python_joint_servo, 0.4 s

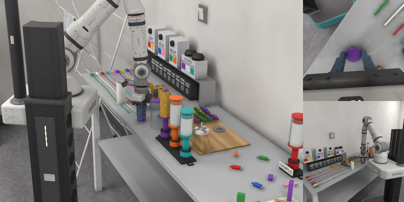R joints 77 36 139 1 5 25, 134 -328 20, 0 1 -100, 97 -23 0, 39. Torso joints 518. Base. Camera -1940 -694 919, 92 14 -36, 15 -99 0
arm.servo_j([1.349, 0.631, 2.421, 0.025, 0.095, 0.432])
arm.gripper.move(0.039)
torso.move(0.518)
base.move(0.000, 0.000, 0.000)

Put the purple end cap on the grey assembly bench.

arm.servo_j([1.349, 0.638, 2.419, 0.026, 0.090, 0.432])
arm.gripper.move(0.053)
